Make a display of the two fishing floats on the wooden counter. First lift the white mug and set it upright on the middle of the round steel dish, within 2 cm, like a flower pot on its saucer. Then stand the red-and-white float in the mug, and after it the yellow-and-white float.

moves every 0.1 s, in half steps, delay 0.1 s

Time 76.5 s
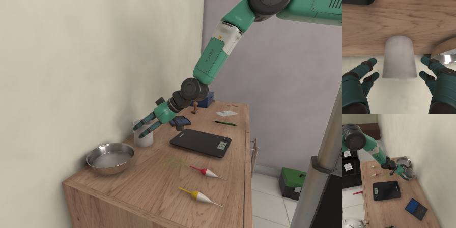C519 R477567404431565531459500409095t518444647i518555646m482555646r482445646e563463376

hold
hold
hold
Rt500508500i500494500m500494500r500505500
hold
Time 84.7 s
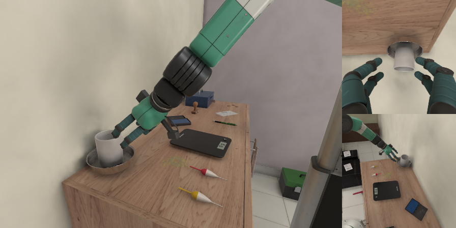C519 R474552359444571542447508416072t518456647i518544647m482544647r482455647e564457343

R570518507492500457500t500503500i500488500m500488500r500512500
R568518507486498458500t500509500i500488500m500488500r500512500
R566518507482498460500t500512500i500488500m500488500r500512500
R561520506477496463500t500512500i500488500m500488500r500513500
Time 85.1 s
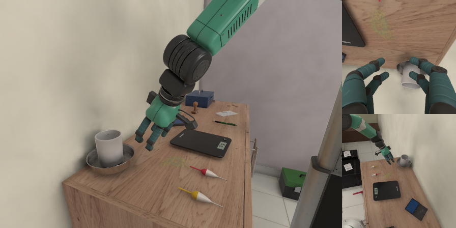C519 R490556360469588537452519415049t518464647i518529647m482529647r482470647e565452345

R559520506473496465500t500512500i500489500m500489500r500512500
R559520506469496468500t500513500i500494500m500494500r500506500
R558522508468496470500t500502499i500497499m500497499r500504499
R553524507466496474500t500507497i500489496m500489496r500512496
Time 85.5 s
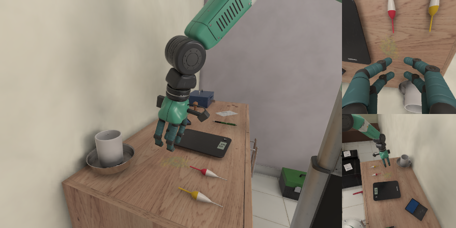C519 R502560361489597520457513410022t518480647i518518647m482518647r482481647e565449351

R549526505467498478500t500503499i500496499m500496499r500505499
R547530506473500483500t500510498i500489497m500490497r500511497
R545532504482500486500t500513496i500486494m500486494r500514494
R531522502491500491500t500499502i500505502m500505502r500495502
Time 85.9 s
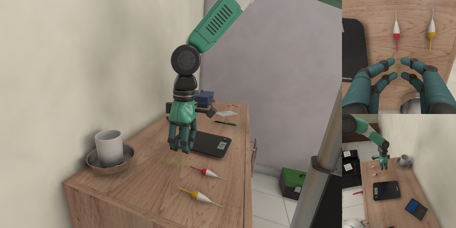C519 R512566362502600500459501409007t518486645i518510644m482510644r482491645e565450360

R514510500
Rt500493503r500490503
hold
hold
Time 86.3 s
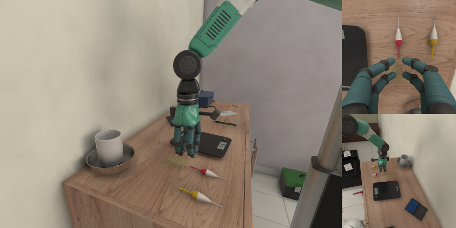C519 R515568362505600498460500409015t518484647i518515646m482516646r482485646e565451362

R498518500
R500538500
R500552500500498500500
R502552500
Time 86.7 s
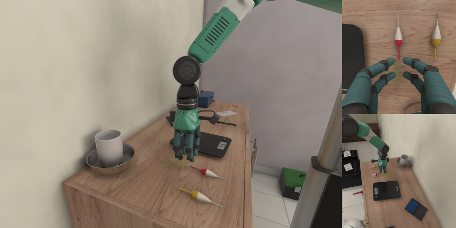C519 R515572362505600498460500409017t518483647i518516647m482516647r482484646e564454362

R502542500
R502532500
R500518500
hold
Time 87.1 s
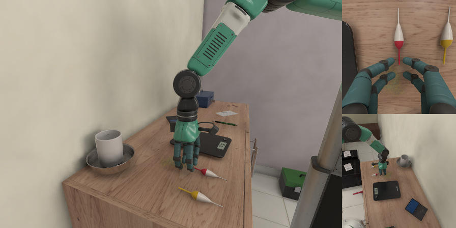C519 R515580362505600498460500408017t518483647i518516647m482516647r482484646e562460362

hold
hold
Rt500505500i500495500m500495500r500504500
hold
Rt500505500i500495500m500495500r500504500
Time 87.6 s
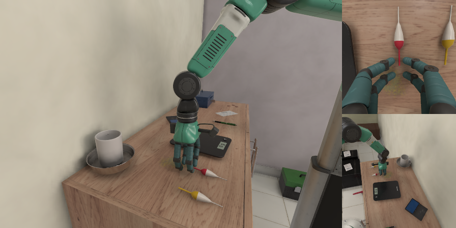C519 R515581362505600498460500408013t518486647i518515647m482515647r482485646e562461362

Rt500505500i500494500m500495500r500505500
Rt500505500i500495500m500495500r500505500
Rt500505500i500494500m500495500r500505500
Rt500505500i500495500m500494500r500505500
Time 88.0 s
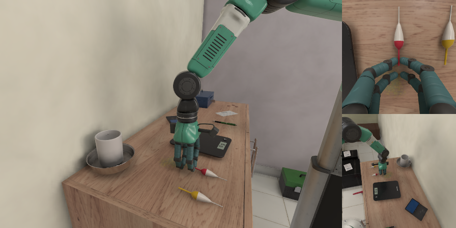C519 R515580362505600498460500408001t518492647i518509647m482509647r482490647e562461362

Rt500499500i500499499r500505500
Rt500504498i500493497m500496498r500504498
Rt500505497i500492496m500495497r500505497
R500486500t500507498i500492497m500494497r500506497
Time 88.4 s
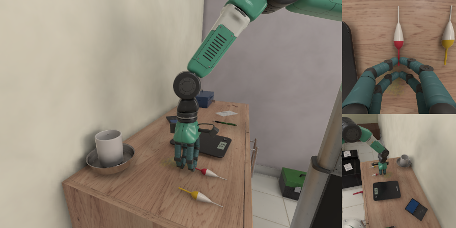C519 R515580362505600498460500408000t518492647i518508647m482506647r482493647e562461362

R500464500t500506498i500492497m500494497
R500438500r500505498
R502422500
R500430498
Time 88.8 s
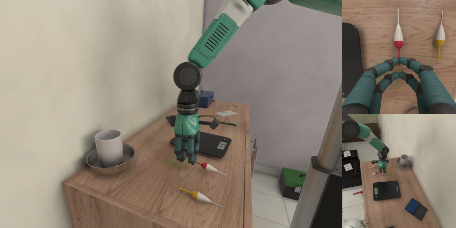C519 R515575362505600498460500408000t518493647i518508647m482506646r482493646e563456362

R500462498
hold
hold
hold
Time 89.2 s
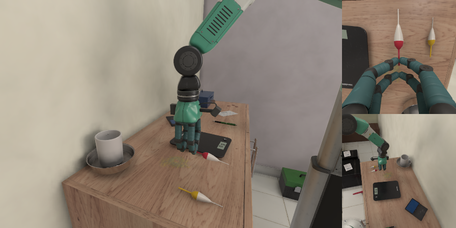C519 R515565361505600498460500408000t518493647i518508647m482506646r482493646e565449361

hold
R488466504501500508500
R475436506502498518500
R463416509504496530500
R459424510507494537500
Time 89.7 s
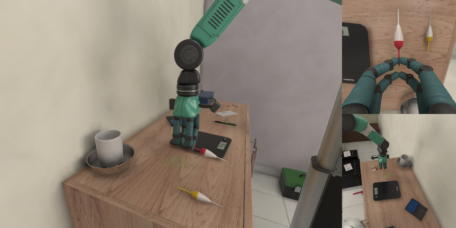C519 R512560362500600498461498408000t518493647i518508647m482506646r482493646e567444361

R451432511508492541500
R447440509506492542500
R441446512506494542500
R437450515506494542500
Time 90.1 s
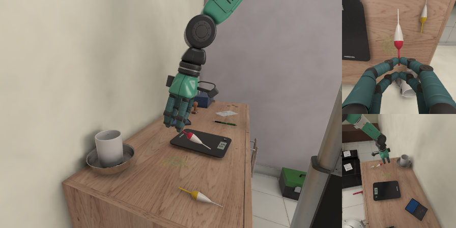C519 R503546364474597502466493406000t518493647i518508647m482506646r482493646e573432361

R433456515506494542500
R430460516504494542500
R428464516504492544500
R428466516504492544500
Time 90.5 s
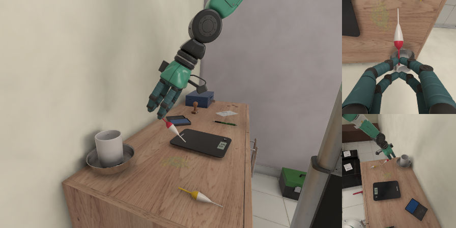C519 R489537367448586503473487405000t518493647i518508647m482506646r482493646e575429362

R428468516506494544500
R428470518504494542500
R428472518504494542500
R428472516504494542500
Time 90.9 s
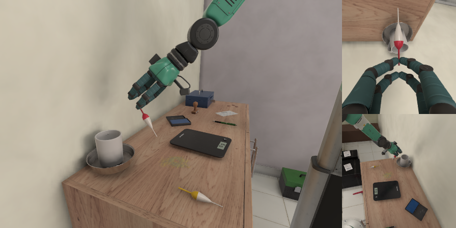C519 R474530370426567503481484403000t518493647i518508647m482506646r482493646e573433365

R430474516504494544500
R431476516504494542500
R426494516504494540500
R426518516503496534500
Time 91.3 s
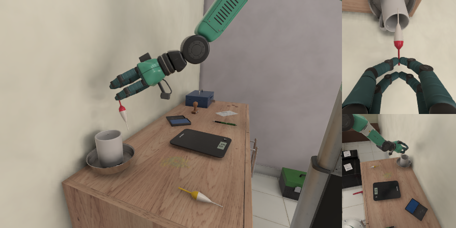C519 R460524373410544501491482402000t518493647i518508647m482506646r482493646e569442367

R447558513
R475586508
R494592503500500498500
R500586502
